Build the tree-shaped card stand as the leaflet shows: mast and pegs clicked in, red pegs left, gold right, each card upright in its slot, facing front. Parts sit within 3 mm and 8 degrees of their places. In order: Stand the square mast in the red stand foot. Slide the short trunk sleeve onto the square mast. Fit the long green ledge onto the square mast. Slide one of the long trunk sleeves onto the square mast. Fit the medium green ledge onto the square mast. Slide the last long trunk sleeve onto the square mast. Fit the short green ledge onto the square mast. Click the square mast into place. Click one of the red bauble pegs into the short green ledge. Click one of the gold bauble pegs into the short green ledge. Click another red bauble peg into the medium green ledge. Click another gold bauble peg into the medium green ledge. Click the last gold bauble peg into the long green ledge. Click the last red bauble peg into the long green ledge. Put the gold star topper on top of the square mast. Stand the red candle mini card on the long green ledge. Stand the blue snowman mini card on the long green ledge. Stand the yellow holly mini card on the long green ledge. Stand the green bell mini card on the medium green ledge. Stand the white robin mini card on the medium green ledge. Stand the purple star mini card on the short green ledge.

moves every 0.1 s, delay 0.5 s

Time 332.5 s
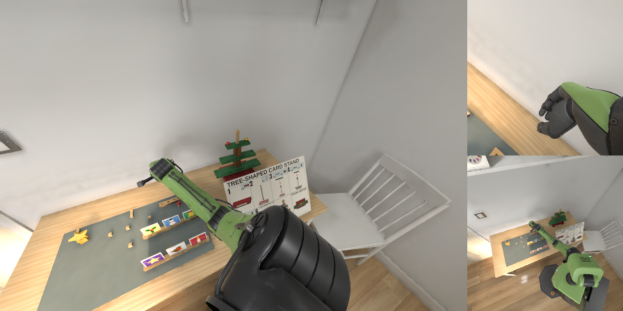C539 R410632377479595522447470579012t515533625i523560625m506561625r490540566e493621314 E440539

R518460503513498513500
R522474501513496512500
R525487500512493510500
R525503500510490506500
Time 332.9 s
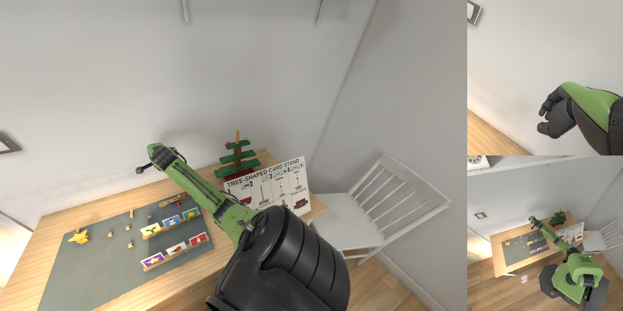C539 R411610382463586536457450575012t515533625i523560625m506561625r490540566e498619320 E440539

R523515502508488502500
R522523504505487499500
R523526506502487497500
R524526508500487496500
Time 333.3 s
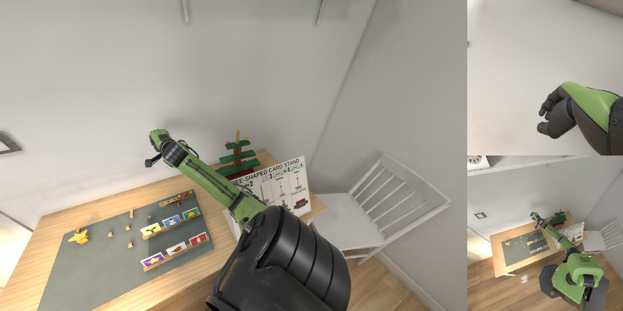C539 R419594383447570548465430562012t515533625i523560625m506561625r490540566e517616326 E440539

R526525511499487495500
R527522513498487493500
R528518514497487492500
R529513514496488492500
